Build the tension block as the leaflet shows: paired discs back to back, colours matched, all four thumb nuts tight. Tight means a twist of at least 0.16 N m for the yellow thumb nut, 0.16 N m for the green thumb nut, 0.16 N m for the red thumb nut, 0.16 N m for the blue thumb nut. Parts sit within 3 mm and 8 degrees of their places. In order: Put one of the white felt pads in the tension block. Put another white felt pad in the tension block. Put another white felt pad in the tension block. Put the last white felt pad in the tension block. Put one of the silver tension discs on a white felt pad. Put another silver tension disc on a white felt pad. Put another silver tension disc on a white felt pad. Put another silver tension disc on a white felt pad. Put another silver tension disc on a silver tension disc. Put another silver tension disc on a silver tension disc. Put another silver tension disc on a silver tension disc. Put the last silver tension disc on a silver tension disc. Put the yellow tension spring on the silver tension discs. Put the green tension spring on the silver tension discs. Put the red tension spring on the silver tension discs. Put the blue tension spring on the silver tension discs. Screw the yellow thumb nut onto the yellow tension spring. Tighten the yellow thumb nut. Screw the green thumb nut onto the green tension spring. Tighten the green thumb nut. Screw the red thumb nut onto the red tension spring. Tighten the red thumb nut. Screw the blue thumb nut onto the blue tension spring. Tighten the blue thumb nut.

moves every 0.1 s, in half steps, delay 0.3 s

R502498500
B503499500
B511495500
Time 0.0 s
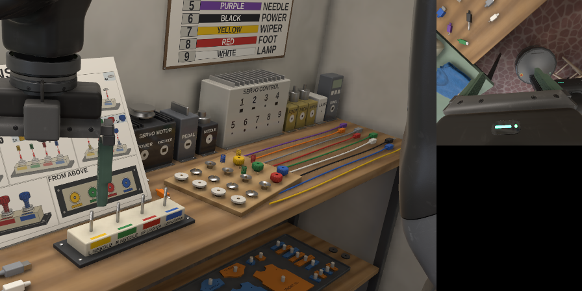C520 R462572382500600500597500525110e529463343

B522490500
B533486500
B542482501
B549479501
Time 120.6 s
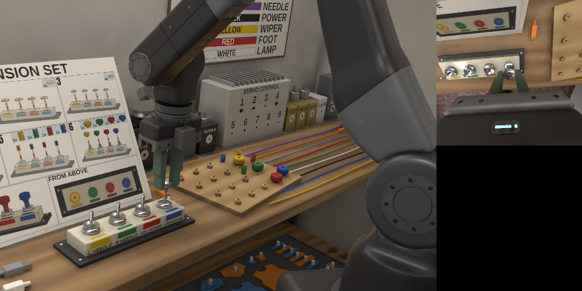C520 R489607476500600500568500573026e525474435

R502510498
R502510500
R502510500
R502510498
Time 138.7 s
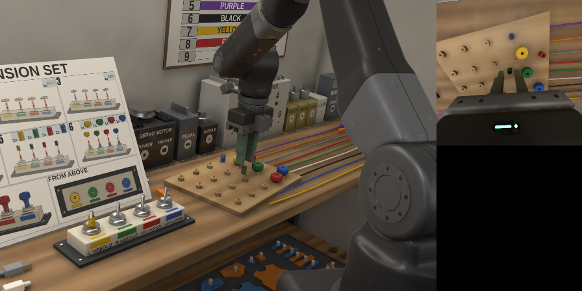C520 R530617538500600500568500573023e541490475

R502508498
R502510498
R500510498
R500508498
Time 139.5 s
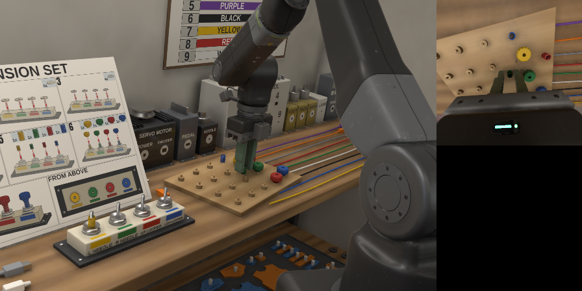C520 R530621538500600500568500573023e540493477

hold
hold
hold
hold
hold
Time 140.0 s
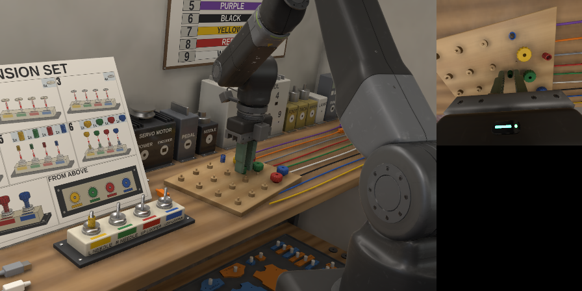C520 R529621538500600500568500573011e540493477

hold
R502486498
R500468498
R497444493
R492430487
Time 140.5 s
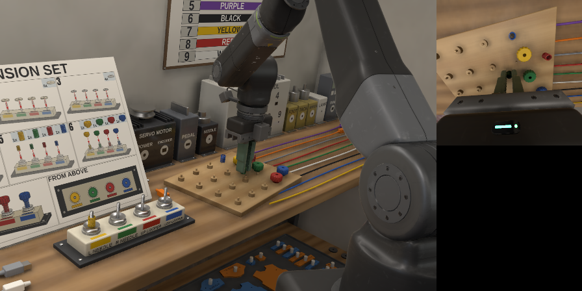C520 R530621538500600500568500573011e540492476

R479430468
R466444448
R452464432
R444482418
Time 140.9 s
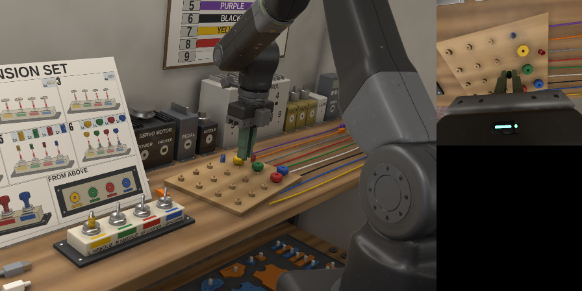C520 R528608536500600500568500573011e542484468

R441494414
R441498414
R439498413
R439498411
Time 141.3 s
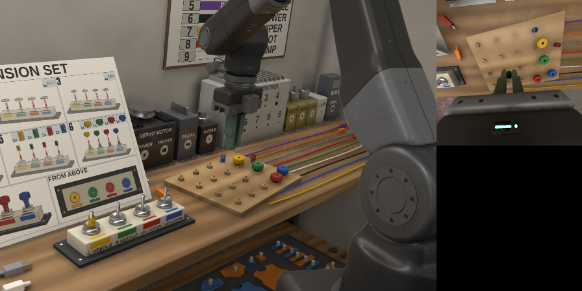C520 R517602520501600500568499573011e538477456

R441500412
R441500414
R441498414
R441498414
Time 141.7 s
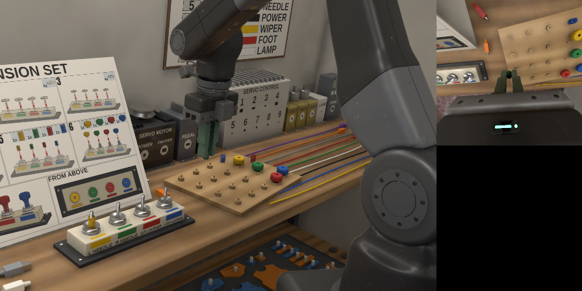C520 R503602501501600500568499573011e532474445

R441498412
R439498413
R441500414
R445502416
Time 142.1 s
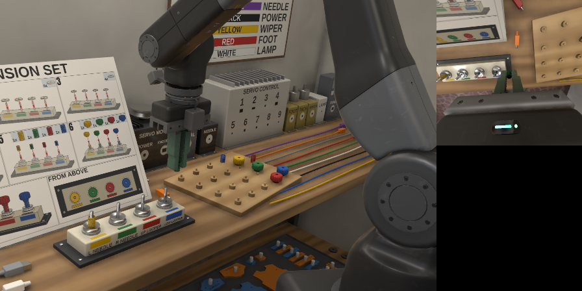C520 R487602480501600501568499573011e527473434

R451506427
R460510443
R475514464
R489516482
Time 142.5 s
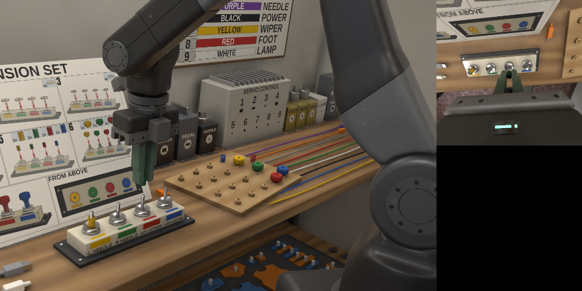C520 R476602463501600501568499573011e522473425

R497510493
R500502498
hold
hold
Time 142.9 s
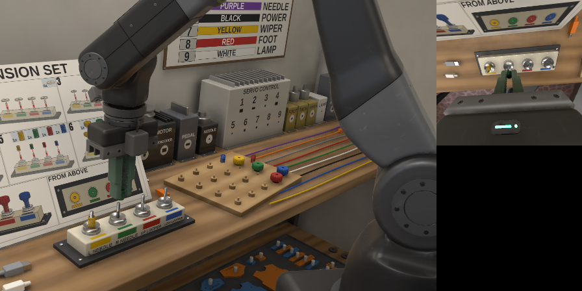C520 R471606457500600500568500573011e518475423

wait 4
R504498501
hold
hold
hold
R500500500
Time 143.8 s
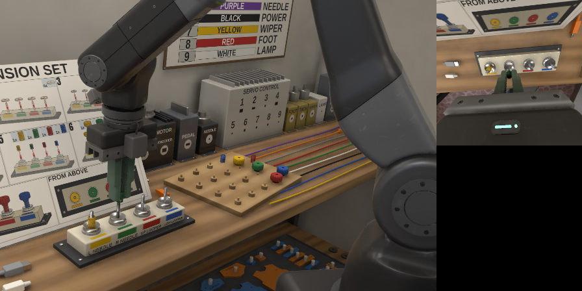C520 R471606457500600500568500573011e518474423

R500500502
R500502502
R500506500
R500508500
R502510500
R502510500
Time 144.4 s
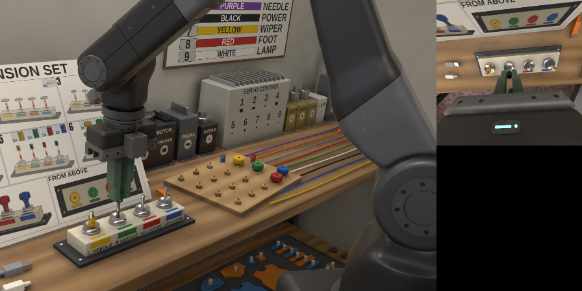C520 R471606457500600500568500573011e517475424

R502510498
R502510498
R502510500
R502510500
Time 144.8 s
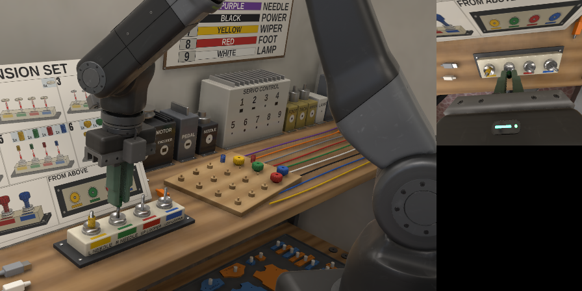C520 R470609457500600500568500573011e516476424

R502510498
R502510498
R502510500
R502508500500500500512
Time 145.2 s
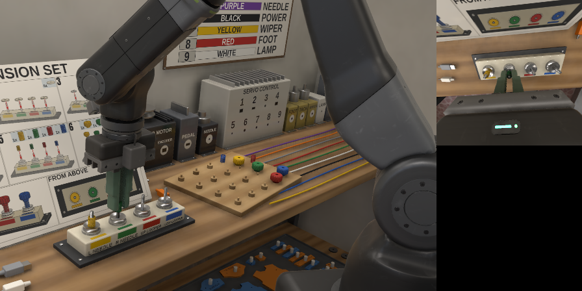C520 R470611457500600500568500573011e514478425

R502504500
hold
hold
hold
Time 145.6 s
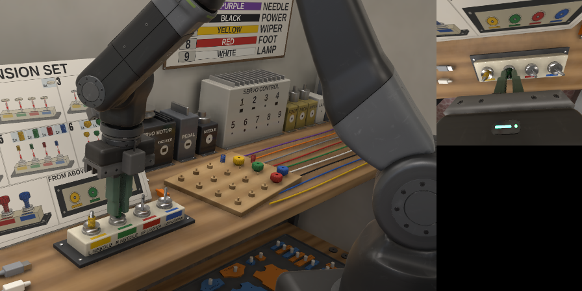C520 R470613457500600500568500573011e513479425

hold
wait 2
R502486498
R502470498
R504456503
